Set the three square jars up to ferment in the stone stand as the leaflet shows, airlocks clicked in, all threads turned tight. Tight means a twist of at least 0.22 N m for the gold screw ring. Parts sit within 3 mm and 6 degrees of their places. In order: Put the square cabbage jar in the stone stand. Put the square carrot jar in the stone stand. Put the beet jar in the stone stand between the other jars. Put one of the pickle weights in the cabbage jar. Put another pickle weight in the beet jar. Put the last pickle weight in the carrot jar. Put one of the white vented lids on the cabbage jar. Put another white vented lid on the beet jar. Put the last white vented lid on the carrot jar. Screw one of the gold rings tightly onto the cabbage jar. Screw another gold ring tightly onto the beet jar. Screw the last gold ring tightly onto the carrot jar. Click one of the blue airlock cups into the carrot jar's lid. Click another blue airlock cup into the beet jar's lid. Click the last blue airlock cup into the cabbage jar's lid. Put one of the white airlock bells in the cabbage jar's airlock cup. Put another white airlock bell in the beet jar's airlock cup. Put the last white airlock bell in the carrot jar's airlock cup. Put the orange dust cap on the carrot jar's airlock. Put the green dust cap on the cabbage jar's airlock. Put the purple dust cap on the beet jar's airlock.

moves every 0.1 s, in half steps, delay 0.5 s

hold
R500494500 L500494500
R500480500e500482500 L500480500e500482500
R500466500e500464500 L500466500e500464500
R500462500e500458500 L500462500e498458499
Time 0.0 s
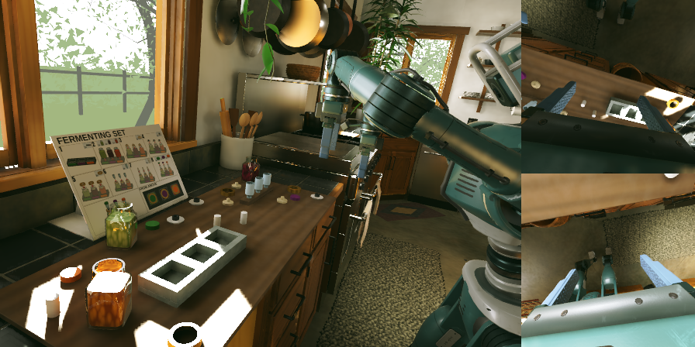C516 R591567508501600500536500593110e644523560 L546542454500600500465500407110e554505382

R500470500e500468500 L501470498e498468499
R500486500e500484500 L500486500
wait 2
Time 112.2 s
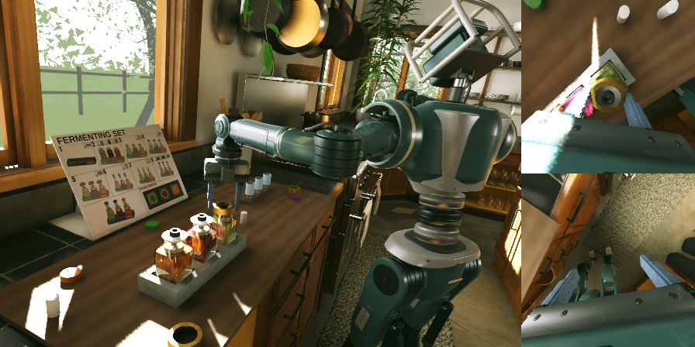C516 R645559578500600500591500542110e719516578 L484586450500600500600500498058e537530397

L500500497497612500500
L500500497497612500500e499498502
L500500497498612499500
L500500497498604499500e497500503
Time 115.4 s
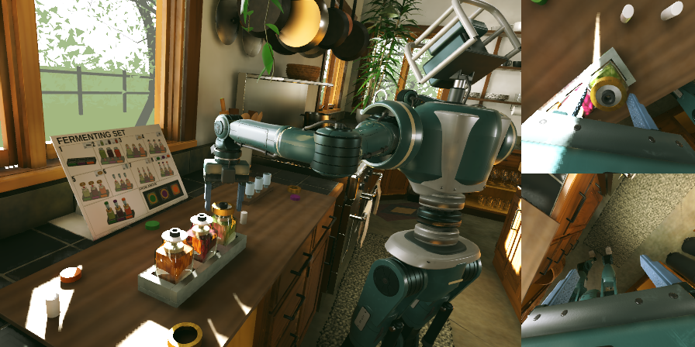C516 R645559578500600500591500542110e719516578 L483586449500600499590500543071e536530397

L501500498500388500500
L500500500500388500500e499504502
L500500500499388502500e499506502
L500500500499388502500
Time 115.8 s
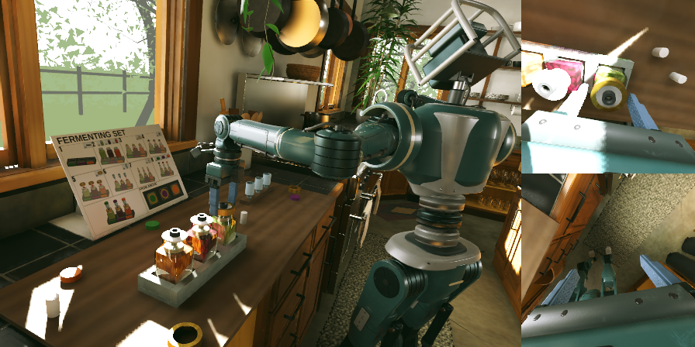C516 R645559578500600500591500543110e719517578 L483586449500600500529500596071e536530397

L501500498500388500500e500502500
L501500498500388500500
L500500500500388500500e500506500
L500500500502396501500
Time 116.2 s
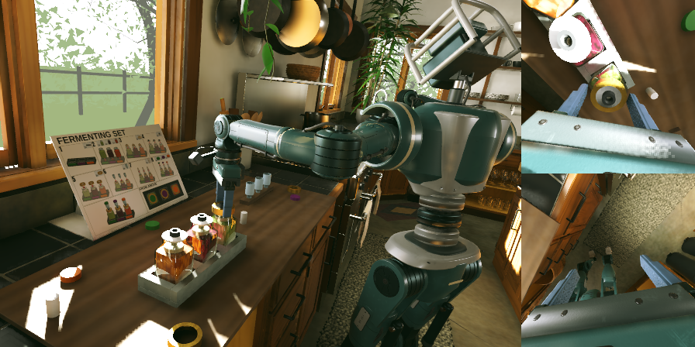C516 R645559578500600500591500542110e719517578 L483586449500600500448500585071e536531397

L500500500500434500500
hold
L500500500500498500500
hold
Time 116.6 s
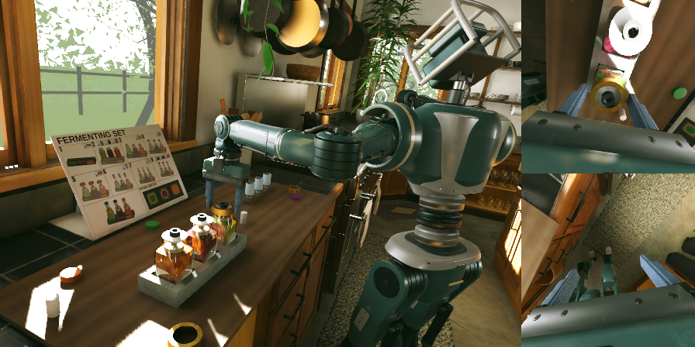C516 R645559578500600500591500542110e719517578 L484586449500600499402500518071e537531397

L500500500500500500478
hold
hold
hold
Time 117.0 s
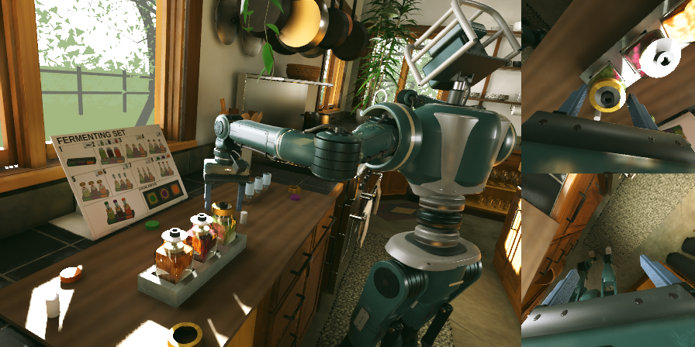C516 R645559578500600500591500542110e719517578 L484586449500600499402500479071e537531397

hold
hold
hold
hold
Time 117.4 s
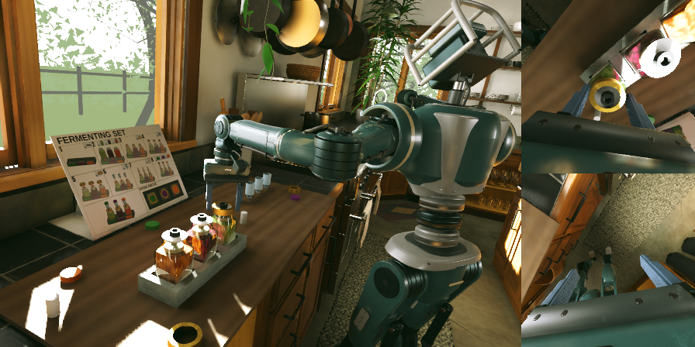C516 R645559578500600500591500542110e719517578 L484586449500600500402500479059e537531397

L498500499500542500500
L498500499500584500500e500496500
L500500500500600500500
L500500500500602500500e499500502
L500500500500602500500
L500500500498602499500e499502502
L500500500498602499500
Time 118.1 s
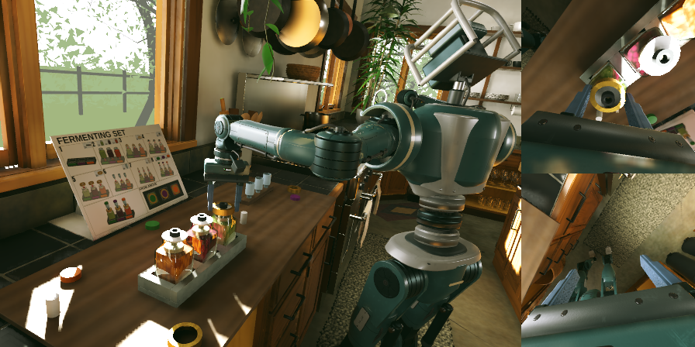C516 R645559578500600500591500542110e719517578 L484586449500600500400500500058e537530397

L500500500498602499500e500504500
L501500498498600499500
L501500498498600499500
L501500498498602499500e500498500
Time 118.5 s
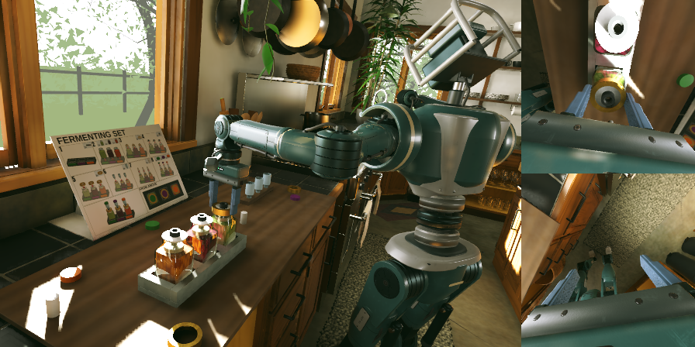C516 R645559578500600500591500542110e719517578 L483586449500600500427500569058e537530397

L501500498498602499500
L500500497498602499500e500502500
L500500497497602500500
L500500497497600500500
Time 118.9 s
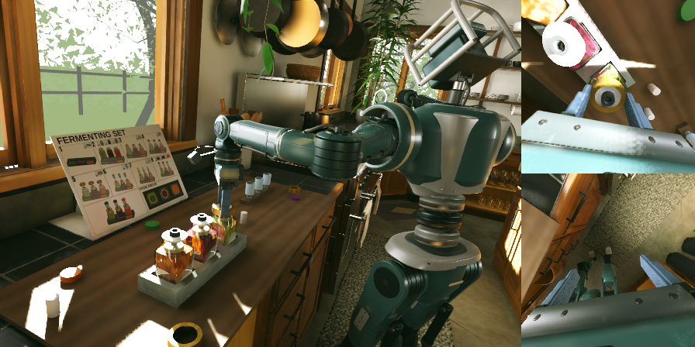C516 R645559578500600500591500542110e719517578 L483586449500600500495500600058e537530397

L500500497497602500500e500496500
L501500496497600500500
L500500494499602502500e500500497
L500500494500602500500
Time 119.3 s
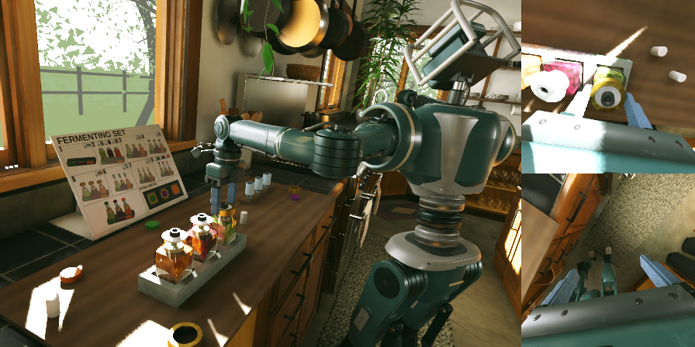C516 R645559578500600500591500542110e719517578 L483587450500600500565500576058e536530397

L498500496497596500500e498500499
L500500497497572500500
L500500497497548500500
L500500497500530500500
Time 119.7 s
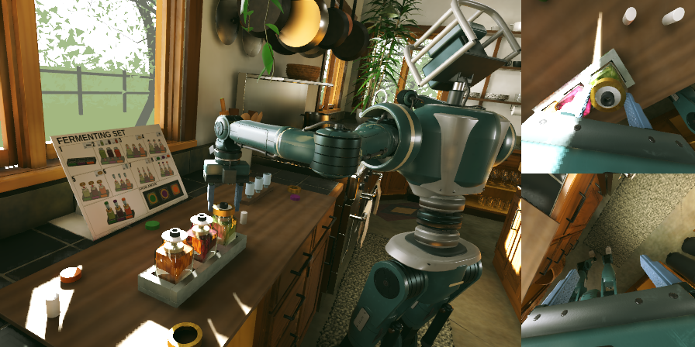C516 R645559578500600500591500542110e719517578 L484587450500600500599500510058e537529397

L500500497500520500500
L500500497497516500500
L500500497497514500500e497504500
L500500497498514499500
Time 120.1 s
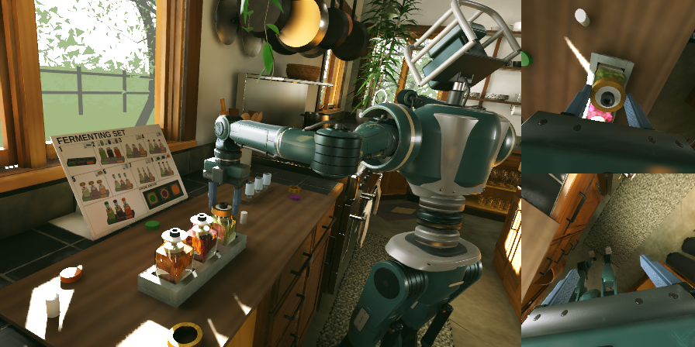C516 R645559578500600500591500542110e719517578 L484587450500600500587500451058e537529397

L500500497498514499500
L500500497497514500500
L500500497497512500500
L500500497498512499500
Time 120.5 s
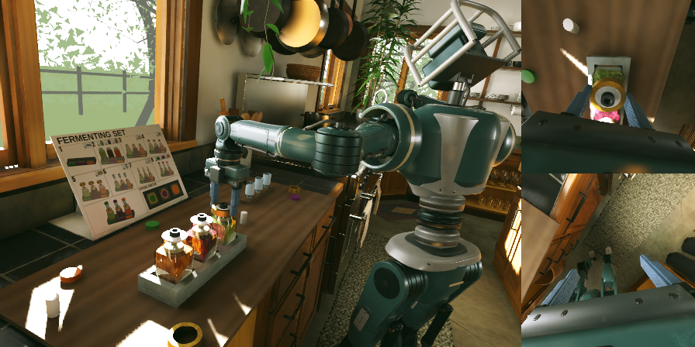C516 R645559578500600500591500542110e719517578 L484587450500600500578500437058e537529397

L500500497498514499500
L500500497498514499500
L500500497497512500500
L500500497497512500500
